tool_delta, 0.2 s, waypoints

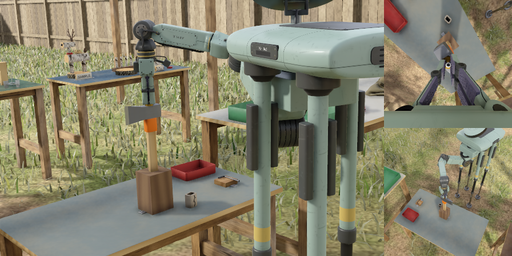R -172 363 1953, -1 100 0, 4 0 -100, 10. Base. Camera 784, -1 24 97, 100 4 0

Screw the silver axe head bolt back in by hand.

R500500501500500500524 B500500500
